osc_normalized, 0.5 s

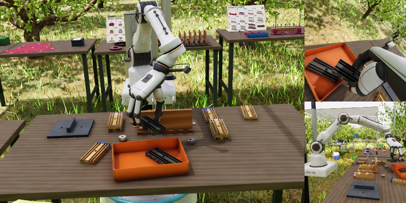R 774 58 128, -2 0 -100, 54 -84 -1, 50, tips 21 32 176, 34 103 178, 9 104 177, -14 60 79, -31 60 72. Base. Camera 2033 118 667, -94 -3 -34, -2 100 -5

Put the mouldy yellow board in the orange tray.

[0.569, -0.240, -0.201, 0.005, 0.002, 0.330, 0.48, 0.000, 0.000, 0.000, 0.000, 0.000, 0.000, 0.000, 0.000, 0.000, 0.000, 0.000, 0.000, 0.000, 0.000, 0.000, 0.000, 0.000, 0.000]
